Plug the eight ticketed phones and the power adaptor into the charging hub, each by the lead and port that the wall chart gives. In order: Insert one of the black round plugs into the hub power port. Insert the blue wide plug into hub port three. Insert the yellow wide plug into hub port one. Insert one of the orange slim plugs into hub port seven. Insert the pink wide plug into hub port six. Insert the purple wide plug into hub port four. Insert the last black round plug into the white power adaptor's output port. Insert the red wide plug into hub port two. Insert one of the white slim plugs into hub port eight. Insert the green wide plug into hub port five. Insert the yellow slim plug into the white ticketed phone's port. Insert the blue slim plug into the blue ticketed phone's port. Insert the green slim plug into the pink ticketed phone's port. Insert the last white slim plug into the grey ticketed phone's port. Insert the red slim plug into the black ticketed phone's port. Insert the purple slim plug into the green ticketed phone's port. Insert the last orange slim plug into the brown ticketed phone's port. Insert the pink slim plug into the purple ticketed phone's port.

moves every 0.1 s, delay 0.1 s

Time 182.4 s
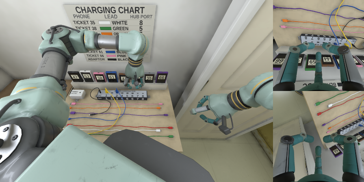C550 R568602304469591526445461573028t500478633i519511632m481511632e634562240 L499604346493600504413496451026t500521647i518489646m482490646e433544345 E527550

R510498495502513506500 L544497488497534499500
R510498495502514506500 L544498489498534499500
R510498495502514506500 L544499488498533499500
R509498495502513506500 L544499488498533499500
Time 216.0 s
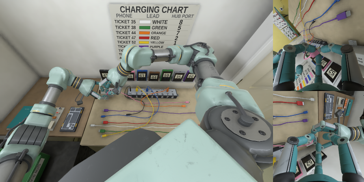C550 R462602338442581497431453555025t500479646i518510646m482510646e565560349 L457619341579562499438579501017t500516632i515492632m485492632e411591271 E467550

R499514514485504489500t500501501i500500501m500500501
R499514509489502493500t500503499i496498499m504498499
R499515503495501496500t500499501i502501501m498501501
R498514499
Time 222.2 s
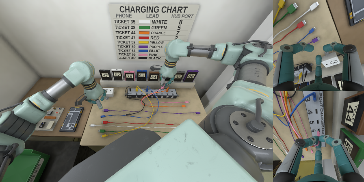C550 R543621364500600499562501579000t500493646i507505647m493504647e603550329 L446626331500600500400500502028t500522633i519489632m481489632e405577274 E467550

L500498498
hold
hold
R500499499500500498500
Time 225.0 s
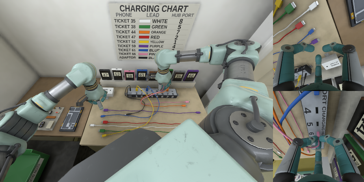C550 R543628364518598505553486583012t500485646i512507645m489507645e595551335 L447629331500600500400500502025t500520632i518490632m482490632e406580274 E467550

R500465494501496501500t500496500m494504501 L501514498
R498451490502491503500i501501500m497501500 L502514498500499500500
R491447485504483506500t500501500m500499500 L502513498
R484453481505477509500t500501500m501499500 L502513498
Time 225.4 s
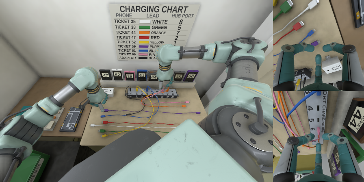C550 R543617362516598508548486587027t500479647i518510647m481511647e600547332 L448634331500600500400500502026t500521633i518490633m482490633e408584273 E467550

R474467479506473510500 L501513498
R468479480506471511500 L501513499
R464487481506470511500 L500512499
R463489482506470511500 L500511499
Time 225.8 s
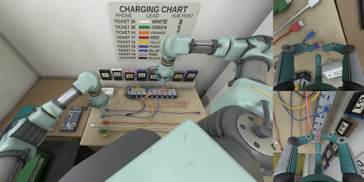C550 R533606356499598517520483597025t500479647i518511646m482510647e602546330 L448639332500600500400500501026t500521633i518490633m482490633e409587273 E467550

R463489482507470511500 L500514499
R464490482507471512500 L501516498
R464492482507470512500 L500514498
R464493482506470512500 L501510498
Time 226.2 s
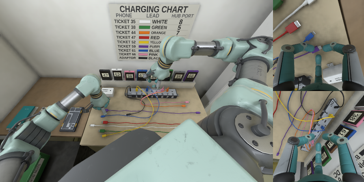C550 R520603351479595521487476596025t500479647i518511646m482510647e602547330 L448645331500600500400500501026t500521633i518490633m482490633e411591271 E467550

R463495482506470512500
R462497482507471512500 L500501499
R461499482507471512500
R461499482507470511500
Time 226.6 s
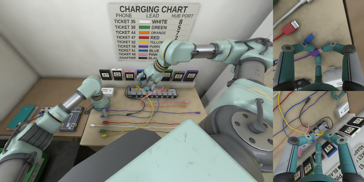C550 R507602345459590517459465584025t500479647i518511646m482510647e600549332 L448647332500600500400500501025t500521633i518490633m482490633e412592271 E467550

R461499482507470511500
R463499483507471511500
R468499485505475510500 Lm499500500
R476499489504481508500
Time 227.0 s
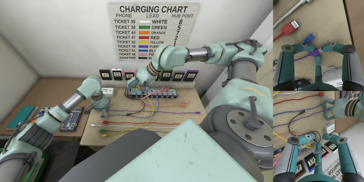C550 R493602339443582506438452562025t500479647i518511646m482510647e596552335 L448647332500600500400500501025t500521633i518490633m482490633e412592271 E467550

R485498493502489505500e494501505 Lt500500499
hold
hold
Lt500500501
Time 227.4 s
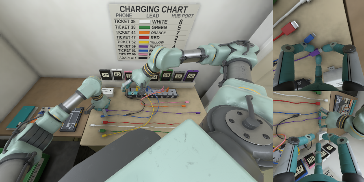C550 R488601337438579500433447552025t500479647i518511646m482510647e594552336 L448647332500600500400500501025t500521632i518490632m482490632e412592271 E467550

R500499498 Lt500500501
hold
Li500499500
hold
R500499498
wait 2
Lt500495500i496503500m504502500
R499499498
hold
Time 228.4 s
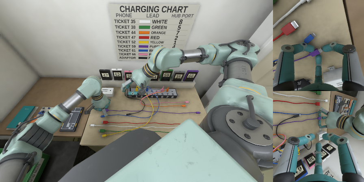C550 R488601336438579500433447552025t500479647i518511646m482510647e594552336 L448647332500600500400500501022t500518632i516490632m483490632e412592271 E467550

Lt500496500i496502500m504502500
Lt500500499i499501499m501501499
Lt500499498i496502497m504502497
Lt500499498
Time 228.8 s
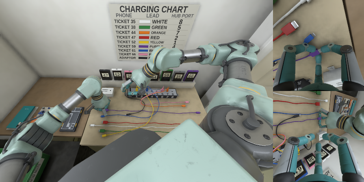C550 R488601336438579500433447552025t500479647i518511646m482510647e594552336 L448647332500600500400500501017t500516632i515492632m485492632e412592271 E467550

hold
hold
R495498498t500496500i503502500m497502500 L499495498
R491498498 L500491498
R485498498t500497500 L500483499500500498500
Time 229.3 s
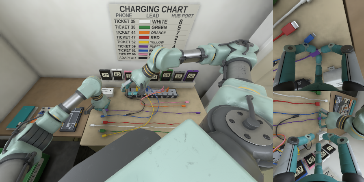C550 R487601336438579500433447552030t500477647i520512646m480511647e593552337 L448646331500600500400500501017t500516631i515492632m485492632e411591271 E467550

R481498499501500500500 L501478501500500494500
R479497499 L502473503500500487500
R478497499 L504472505500500480500
R478497498 L505473507500500476500
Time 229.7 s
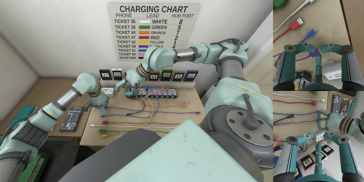C550 R480601336438579501433447552032t500476647i521512646m479512647e586553341 L449638333513599500401513501017t500515631i515492632m485492632e408588271 E467550

R478497498 L505476508500500474500t500499500
R479497498 L506478508500500474500
R479497499501499500500 L506478507500500474500i495501498
R479498499 L506478507500500474500
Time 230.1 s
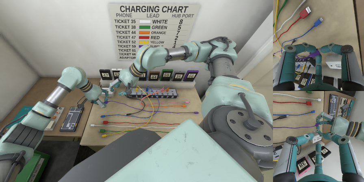C550 R473601336438579501433447551032t500476647i521512646m479512647e579553345 L453630336542591499409542501017t500515632i515492632m485492632e407588270 E467550

R479498498 L506479507500500474500
R479498498 L506479507500500474500m505501498
R479497498 L506479507500500474500
R482498498 L505482506500500478500
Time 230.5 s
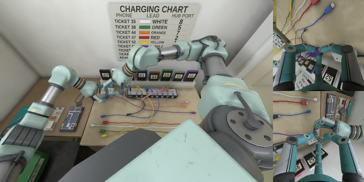C550 R465600337438579501432447551032t500476647i521512646m479512647e571553348 L455622339568573499427568501017t500515632i515492632m485492632e408590270 E467550

R486498498 L504486504500500483500
L503491501500500490500i495501497
R497498498
hold
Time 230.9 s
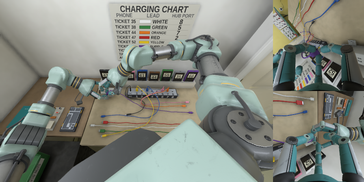C550 R462600336438579501432447551032t500476647i521512646m479512647e567553349 L457619341579561499439579501017t500515632i515492632m485492632e409590270 E467550

L500499498
Lm505501497
R499500499500500499500t500504500i497498500m503498500
R499504502500500496500t500504499i496497499m505498499
R499509505500500492500t500503500i498498500m503499500
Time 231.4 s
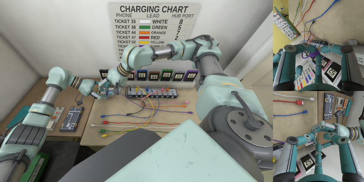C550 R462601337439579501432447551028t500478647i519511646m481511647e566553349 L457619341579561499439579501017t500515632i515492632m485492632e409590271 E467550

R499512507500501490500t500504499i496497498m505497498
R499513507500501490500t500507497i491495496m509495496
R499514506500501493500t500499500i500500501m499500500
R499515504500500496500t500497501
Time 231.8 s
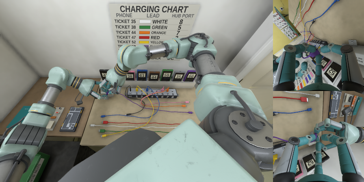C550 R462606340448586501427455551015t500484645i513507644m487507644e561552350 L457619341579561499439579501017t500515632i515492632m485492632e409590271 E467550

R497513502
R496510500
R496506498i501501500
Lt500500501
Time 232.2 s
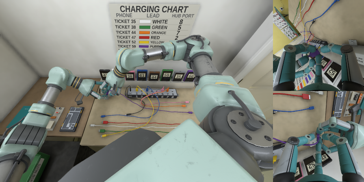C550 R461610341450586501426456551025t500479646i517510647m482510646e560554350 L457619341579561499439579501017t500515632i515492632m485492632e409590270 E467550

hold
hold
Li494501497
Rt500504500i496498500m503499500
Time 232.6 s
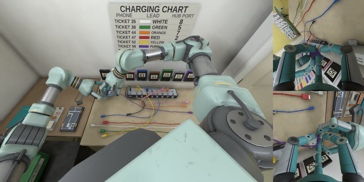C550 R461610341450586501426456551025t500479646i518510647m482510646e560554350 L457619341579561499439579501017t500515632i515492632m485492632e409590271 E467550

Rm503498500 Lm506501497
Rt500505500i496497500m503498500
Rt500505500i495497500m503498500
Rt500504500m503498500
Rt500505500i495497500m504498500
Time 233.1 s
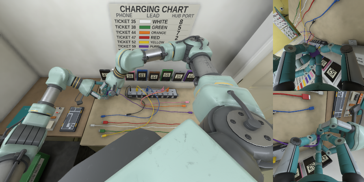C550 R461610341450586501426456551014t500486646i513507647m486508646e560555350 L457619341579561499439579501017t500515632i515492632m485492632e409590271 E467550

Rt500505500i495497499m504498500
Ri495497500m504498500
Rt500505500i495497500m504498500
Rt500501499i498499499m501500499
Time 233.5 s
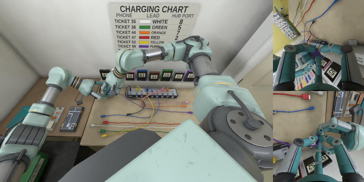C550 R461610341450586501426456551005t500490647i508505647m489506647e560554350 L457619341579561499439579501017t500515632i515492632m485492632e409590271 E467550

Rt500507497i492495495m508496496 Lm506500497
Rt500508496i490494493m509495495 Lt500500499
Rt500509496i489494493m509494495
Rt500509496i488493493m510494495
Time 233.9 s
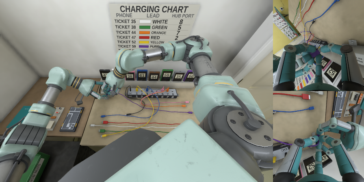C550 R461610341449586501426456551002t500492646i507504647m491505646e560554350 L457619341579561499439579501017t500516632i514492632m485493632e409590271 E467550

Rt500509495i487492492m511493493 Lt500498499i496502498m504501498
Rt500510495i486492492m512492493
Ri486492491
Rm513492493
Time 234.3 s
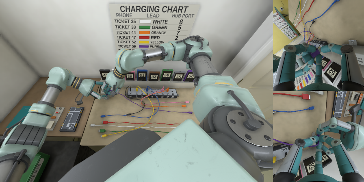C550 R461610341449586501426456551001t500493646i507504647m491505646e560554350 L457619341579561499439579501017t500516632i515493632m485493632e409590271 E467550

Rt500511494i485491490m513492492 Lt500499499i497501498m503501498
Rm514492491 Li499500499m501500499
Rt500512494i484490490m514491491 Lt500501500i501500500m499499500
Lt500502500i502499500m498498500
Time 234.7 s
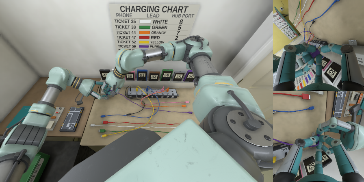C550 R461610341449586501426456551001t500493646i507504647m491505646e560554350 L457619341579561499439579501017t500516632i515493632m485493632e409590270 E467550

Lt500504500i503498500m497498500
Ri484490489 Lt500505500i504497500m496498500
Li503498500
Rt500512493m515491490 Li502498500
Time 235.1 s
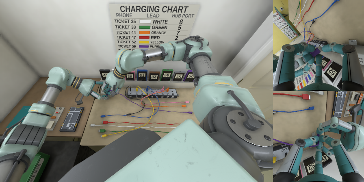C550 R461610340450586501426456551001t500493647i507504647m491505646e560555350 L457619341579561499439579501027t500521632i519490632m481490632e409590271 E467550

L499498498m499499500
Rt500513493i483490488m516490490 L497496498
R500498499 L493494498
R505497501499504499500i482489488m516490489 L486494498
R512495503499509497500 L480495498
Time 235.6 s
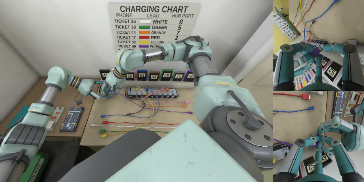C550 R461610341450586501426456551001t500493646i507504647m492505647e560554350 L456618341579561499439579501028t500522632i520489632m480490632e408589271 E467550

R524492506497518494500 L478496498
R534489510496526491500 L481497498500500501500
R542487513495531489500 L490499496500500503500
R544486514495533489500 L502500494500500506500
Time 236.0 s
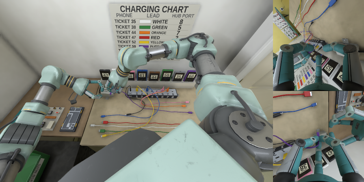C550 R470608344457590508437464569001t500493647i507504647m492505647e565548349 L449617341579562499438579501028t500522632i520489632m480490632e406586270 E467550

R546487514494533489500 L516502489500499513500
R547490515494533489500 L526503485500499520500
R551493517494533488500 L532504482500498524500e501504499
R556497519495533488500 L534504481500498525500
